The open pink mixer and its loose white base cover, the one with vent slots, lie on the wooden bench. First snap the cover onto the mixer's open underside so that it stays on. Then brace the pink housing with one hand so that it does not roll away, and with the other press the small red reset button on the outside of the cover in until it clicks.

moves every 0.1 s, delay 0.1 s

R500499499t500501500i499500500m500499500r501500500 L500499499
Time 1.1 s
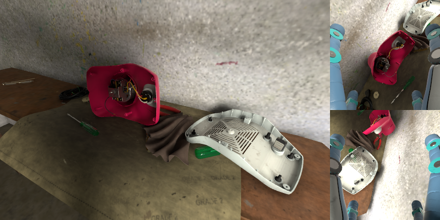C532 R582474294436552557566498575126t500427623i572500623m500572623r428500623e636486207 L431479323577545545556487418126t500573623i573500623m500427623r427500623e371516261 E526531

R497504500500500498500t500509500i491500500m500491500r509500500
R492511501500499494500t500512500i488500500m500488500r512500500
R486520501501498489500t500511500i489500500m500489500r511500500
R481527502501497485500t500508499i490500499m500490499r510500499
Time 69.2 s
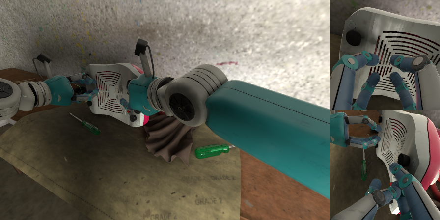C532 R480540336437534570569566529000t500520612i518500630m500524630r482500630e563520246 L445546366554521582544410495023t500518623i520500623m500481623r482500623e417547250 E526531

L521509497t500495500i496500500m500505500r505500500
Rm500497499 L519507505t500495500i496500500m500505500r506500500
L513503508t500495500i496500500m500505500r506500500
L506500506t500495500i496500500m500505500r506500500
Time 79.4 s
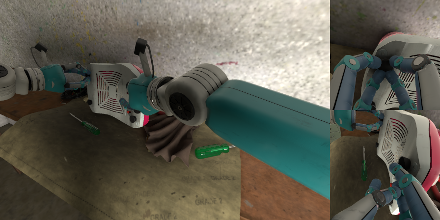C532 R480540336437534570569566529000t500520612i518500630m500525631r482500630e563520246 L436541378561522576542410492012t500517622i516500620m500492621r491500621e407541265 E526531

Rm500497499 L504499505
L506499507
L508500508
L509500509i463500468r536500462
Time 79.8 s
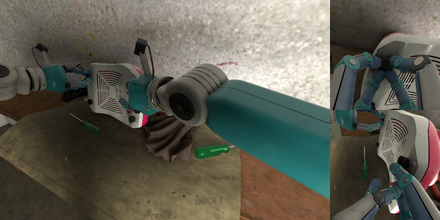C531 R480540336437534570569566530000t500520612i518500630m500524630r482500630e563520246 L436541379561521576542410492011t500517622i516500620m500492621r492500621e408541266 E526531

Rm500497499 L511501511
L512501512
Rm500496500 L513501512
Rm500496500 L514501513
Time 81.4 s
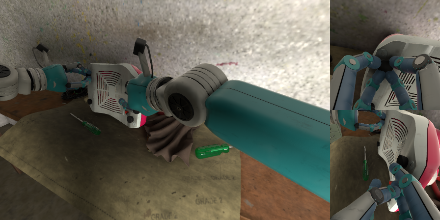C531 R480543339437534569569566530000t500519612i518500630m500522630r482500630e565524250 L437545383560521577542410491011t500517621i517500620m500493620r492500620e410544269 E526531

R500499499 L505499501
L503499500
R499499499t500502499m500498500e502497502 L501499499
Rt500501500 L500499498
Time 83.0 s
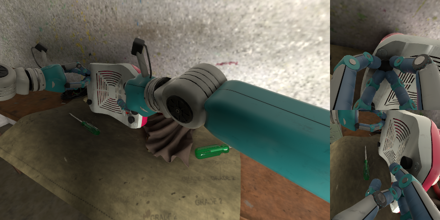C532 R479540334437534570569566529000t500521612i518500630m500524630r482500630e563521245 L436541379561521576542410492011t500517621i516500620m500493621r492500620e407541265 E526531

Lt500479488i475500484m500527479r525500480
Lt500483492i480500489m500522485r520500486
Rm500496499 Lt500485493i483500491m500519488r517500489
Rm500497499 Lt500487494i486500493m500517490r515500491
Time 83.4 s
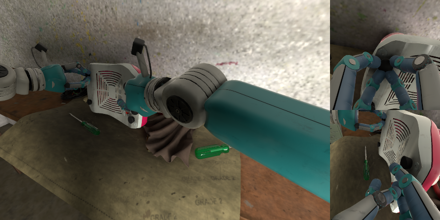C532 R479540334437534570569566529000t500521613i518500630m500524631r482500630e563521245 L436541378561522576542410492012t500518622i517500621m500492621r491500621e407541265 E526531

Lt500488495i487500494m500515491r513500492
Rm500497499 Lt500490496i491500496m500512493r510500494
Lt500492497i493500497m500510495r508500496
Lt500494497i495500498m500508496r506500497
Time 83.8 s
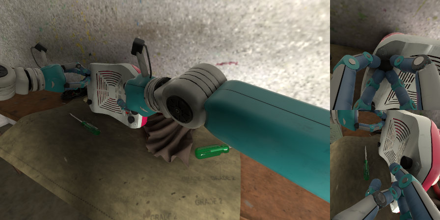C532 R479540334437534570569566529000t500521612i518500630m500524630r482500630e563521245 L436541378561522576542410492013t500518623i518500621m500492622r491500622e407541265 E526531

Lt500495498i497500499m500506497r504500498
Li498500499m500505497r504500498
Lt500496499i498500500m500505498r503500499
Li499500500m500504498r502500499
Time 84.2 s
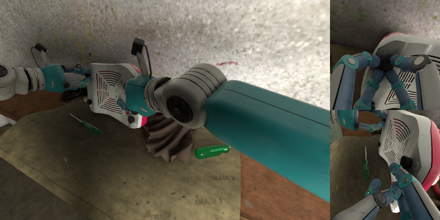C532 R479540334437534570569566529000t500521612i518500630m500524630r482500630e563521245 L436541378561522576542410492015t500519623i519500622m500491622r490500622e407541265 E526531

Rt500501500
Rm500496500 Lm500504498
L500498499t500497498i499500500
Rt500502498 Lr502500499
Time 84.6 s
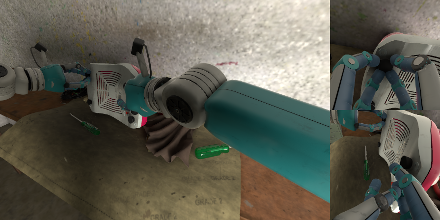C532 R479540334437534570569566529000t500521613i518500630m500525631r482500630e563521245 L436541378561522576542410492015t500519623i519500622m500490623r490500622e407541265 E526531

Rm500496499
Li499500500
Rt500503498 Lt500497499
hold
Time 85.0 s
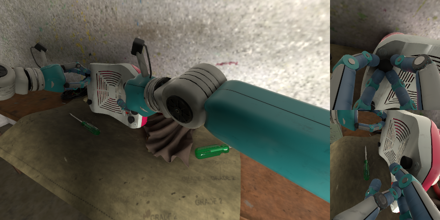C532 R479540334437534570569566529000t500521612i518500630m500524630r482500630e563521245 L436541378561522576542410492015t500519623i519500622m500491623r489500622e407541265 E526531

Lt500498500m500502500r501500500
Rt500501498 Lt500500499i500500499m500500501r501500500
Rt500502498m500496499 Lt500502500i502500500m500498500r498500500
Rt500501499 L500498499t500503500i503500500m500497500r497500500
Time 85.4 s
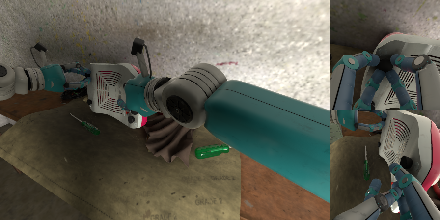C532 R479540334437534570569566529000t500521612i518500630m500525630r482500630e563521245 L436541378561522576542410492016t500520623i520500622m500490623r489500623e407541265 E526531

Rt500503497m500497499 Lt500504500i504500500m500496499r496500499
Rt500502498 Lt500506500i506500500m500489500r489500500
Lt500503500i504500501m500485500r489500501
Rt500503497 Li502500501m500485499r490500501
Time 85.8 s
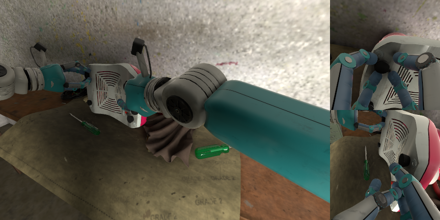C532 R479540334437534570569566529000t500522612i518500630m500525630r482500630e563521245 L436541378561522576542410492031t500526623i525500623m500481623r481500622e407541265 E526531

Lm500489500
Lm500495500
Lm500501501
L499498499m500503501
L499497499
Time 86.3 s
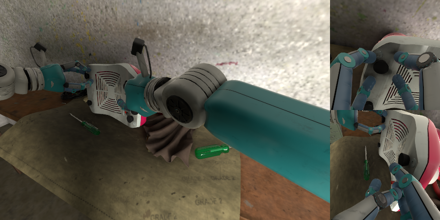C532 R479540334437534570569566529000t500522611i518500630m500525630r482500630e563521245 L436541378561522576542410492041t500525623i525500623m500471623r475500623e407541265 E526531

L498497499
L499497499
L499496499m500501500
hold
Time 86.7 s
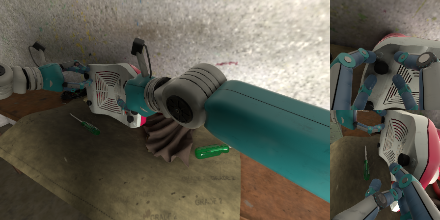C532 R479540334437534570569566529000t500522611i518500630m500525630r482500630e563521245 L435540378561522576542410492038t500525623i525500623m500474623r475500623e406541265 E526531

hold
hold
R498499501 L497498497
R497499502e499496505 L495497495
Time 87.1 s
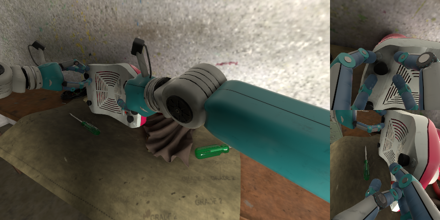C532 R479540334437534570569566529000t500522611i518500630m500525630r482500630e563521245 L435540378561522576542410492037t500525623i525500623m500475623r475500623e406541265 E526531

L494497494
R500499501 L494500493t500496500i495500500m500505500r504500500
R500499501 L495507494t500488500i488500500m500512500r511500500
R500499500m500497499 L496514496t500491497i487500495m500513495r512500496
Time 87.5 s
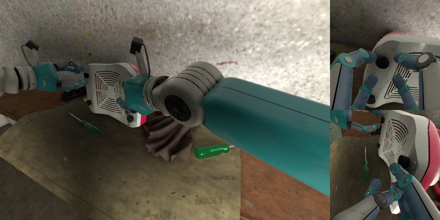C532 R478540335437534570569566529000t500522611i518500630m500525630r482500630e563519247 L433540375561522576542410492034t500524623i524500623m500476624r477500623e405541262 E526531

L498518498t500498500i497500500m500503500r502500500
L500517499t500497499i497500499m500503499r504500499
L502511501t500487494i483500491m500517491r517500491
L504505504t500499501i499500501m500501501r501500501
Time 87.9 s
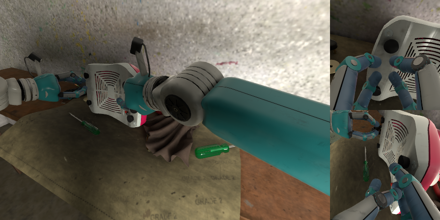C532 R478540335437534570569566529000t500522611i518500630m500525630r482500630e563519247 L432548375561522576542410492018t500516622i516500622m500485622r484500622e407542261 E526531

L504503504t500497499i494500498m500506498r505500498
L504501503t500489493i483500489m500517488r516500489
Rm500497499 L503500503t500499500i499500500m500502500r501500500
Rm500496499 L502500502t500492495i488500492m500513492r512500493
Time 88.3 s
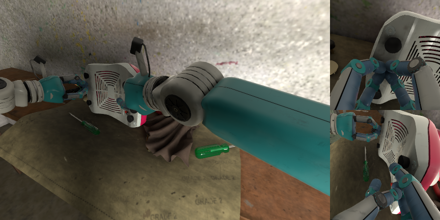C532 R478540335437534570569566529000t500522611i518500630m500525630r482500630e563519247 L434549376561522576542410492001t500508619i506500618m500493619r494500618e408542262 E526531

Rm500497499 L501499502t500506503i506500503m500495503r493500504
R500499500 L502499502t500503502i502500502m500498501r497500502
R501499501 L502499503t500505503i505500503m500496502r494500503
R501499502m500497500 L502499503t500499500i497500499m500504498r503500499
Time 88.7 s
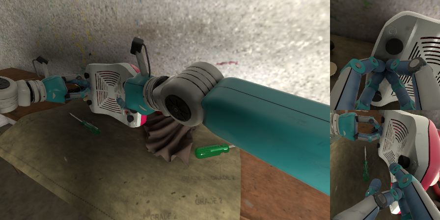C532 R478540335437534570569566529000t500522611i518500630m500524629r482500630e563519247 L434549378561522576542410492006t500511621i509500621m500491621r490500621e409542264 E526531

R502500502m500496500 L503499504t500494497i489500494m500512494r511500494
R502500503 L503500505t500492496i487500492m500514492r514500492
R503500503t500502497m500495499 L503501506t500494497i489500494m500511494r511500494
R503500504t500502497 L504501507t500496498i492500495m500509495r508500495
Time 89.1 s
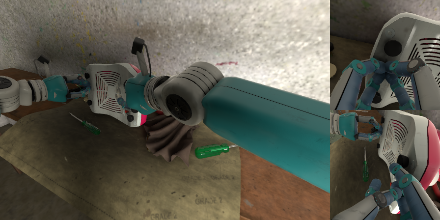C531 R479540336437534570569566530000t500522611i518500630m500523630r482500630e563519248 L435549379561521576542410492001t500508619i506500619m500494619r493500619e409542265 E526531

R504501505t500500499m500495499 L505501508t500497499i493500496m500508496r507500496
R504501505m500495499 L506501509i494500497m500507497r506500497
R504501506m500495499 L506502510
R505501507t500501499 L507502511
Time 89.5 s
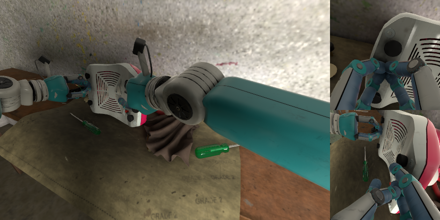C531 R480543340436534569568567530000t500520612i518500630m500521629r482500630e565521252 L435552382561521577542410492001t500508619i506500619m500494619r493500619e411545269 E526531

Rt500502498m500495499
Rt500501498m500493498
Rt500502497m500492498
Rt500501498m500491498 Lt500498500
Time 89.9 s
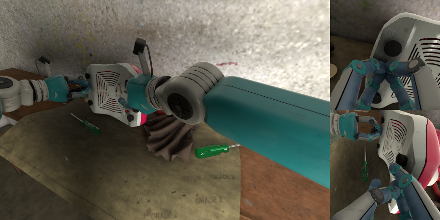C531 R480543340436534569568567530000t500519613i517500630m500520629r482500630e565521253 L435552382561521577542410492001t500508619i506500619m500494619r493500619e411545269 E526531

Rt500503497m500490497 L508502511
Rt500502497m500488497 L508502512
R505501507m500487496 L509502513
Rt500502497m500486496 L509502514
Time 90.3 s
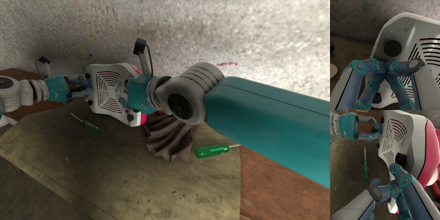C531 R480543340436534569568567530000t500517613i517500630m500518629r482500630e565521253 L435553382561521577542410492001t500508619i506500619m500494619r493500619e411545269 E526531

R506501507t500503496 L510502514m500506497
L511502515
R507501508t500503496m500487496 L511502516
Rt500503497 L512502516m500507497
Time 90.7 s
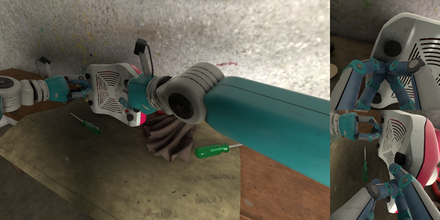C531 R480543341436534569568567530000t500515613i517500630m500517629r482500630e565521253 L435553383561521577542409492001t500508619i506500619m500493619r493500619e411545270 E526531

R507502508t500502497 L512502517t500496499i492500496m500509496r508500496
Rt500503496 Li491500495m500510495r509500495
Rt500503496 Lt500495499i490500495r510500495
Ri502500501
